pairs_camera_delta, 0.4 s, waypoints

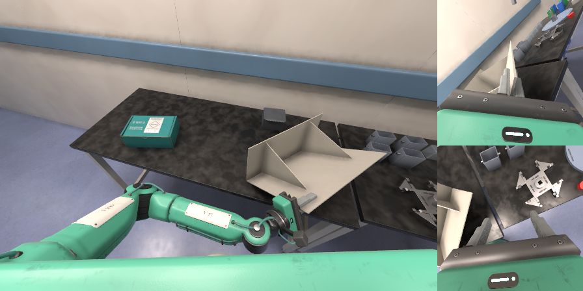R 654 68 401, 20 33 92, 84 42 -34, 80. L 282 160 491, 88 -37 30, 31 92 24, 3. Base. Head -1 49. Camera 649, 0 -66 -75

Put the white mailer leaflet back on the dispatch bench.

R: position x=+0 y=+0 z=+0 | L: position x=-122 y=-70 z=-31 rotation rx=-19.2 ry=+17.0 rz=+5.3 grip=-3 | base forward=+0 left=+0 turn_left=+0.0
